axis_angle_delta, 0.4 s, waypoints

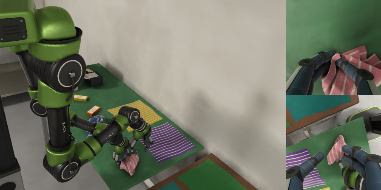R 463 -172 182, 0 0 -100, -96 28 0, 36, tips 0 -27 145, 12 26 146, -12 26 147. L 431 -57 18, 0 0 -100, 100 5 0, 0, tips 0 10 146, 12 -5 148, -12 -5 147. Base. Camera -145 -892 1071, 54 66 -52, 80 -59 9

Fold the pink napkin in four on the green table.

right position: 0.0 0.0 0.0; gripper: 3.6; thumb: 0.0 0.0 0.0; index: 0.0 0.0 0.0; middle: 0.0 0.0 0.0
left position: -0.1 0.1 -0.3; rotation: 0.28 0.96 -0.02 0.3; thumb: 0.0 -3.0 -1.8; index: 0.0 2.4 -1.4; middle: 0.0 2.3 -1.4
base: 0.0 0.0 0.0
